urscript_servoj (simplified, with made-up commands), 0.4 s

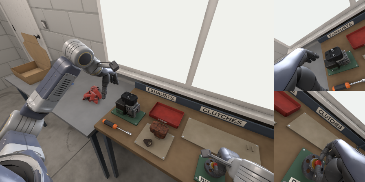R joints 61 77 -109 122 30 -73 87, 437 -199 916, 3 4 -100, 98 -22 2, 5, tips 18 32 107, 18 60 108, 7 45 64, -10 43 57, -22 41 52. L joints 57 76 -50 99 60 -98 25, 517 304 1126, 0 0 -100, -100 0 0, 96, tips 15 12 123, 21 -106 124, 4 -106 125, -13 -107 122, -28 -104 102. Torso joints 601. Base. Camera 114 30 1476, 75 27 -61, 34 -94 0
right: servoj([1.0661, 1.3363, -1.9102, 2.1300, 0.5168, -1.2781, 1.5225])
right: rq_move(241)
right: set_thumb([0.018, 0.032, 0.107])
right: set_index([0.018, 0.060, 0.108])
right: set_middle([0.007, 0.045, 0.064])
right: set_ring([-0.010, 0.043, 0.057])
right: set_little([-0.022, 0.041, 0.052])
left: servoj([0.9931, 1.3262, -0.8785, 1.7358, 1.0462, -1.7096, 0.4390])
left: rq_move(0)
left: set_thumb([0.015, 0.012, 0.123])
left: set_index([0.021, -0.106, 0.124])
left: set_middle([0.004, -0.106, 0.125])
left: set_ring([-0.013, -0.107, 0.122])
left: set_little([-0.028, -0.104, 0.102])
set_torso([0.601])
set_base([0.000, 0.000, 0.0000])

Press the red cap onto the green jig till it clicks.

right: servoj([1.0641, 1.4244, -1.7857, 2.1820, 0.6630, -1.3350, 1.4918])
right: rq_move(202)
right: set_thumb([0.016, 0.020, 0.107])
right: set_index([0.017, 0.073, 0.108])
right: set_middle([0.007, 0.045, 0.068])
right: set_ring([-0.010, 0.042, 0.059])
right: set_little([-0.022, 0.041, 0.053])
left: servoj([0.9934, 1.3278, -0.8769, 1.7363, 1.0479, -1.7112, 0.4394])
set_torso([0.600])
